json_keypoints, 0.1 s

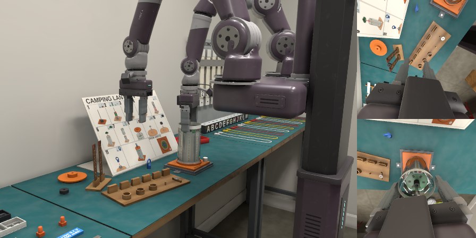R 346 -45 162, -2 -1 -100, 27 -96 0, 94. L 393 203 220, 1 0 -100, -98 -21 -1, 38. Base. Camera -304 978 407, 56 -81 -18, -82 -57 2
{"right": {"points": [347.7, -43.8, 282.2, 330.7, 10.2, 162.0, 361.1, -99.7, 162.4]}, "left": {"points": [392.6, 202.5, 339.6, 365.0, 196.7, 219.4, 421.7, 208.7, 219.8]}, "base": [0.0, 0.0, 0.000]}

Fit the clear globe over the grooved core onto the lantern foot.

{"right": {"points": [347.5, -43.8, 282.3, 330.5, 10.2, 162.1, 360.9, -99.7, 162.5]}, "left": {"points": [392.5, 202.4, 339.6, 359.0, 195.4, 219.3, 427.7, 210.0, 219.8]}, "base": [-0.1, -0.2, 0.000]}
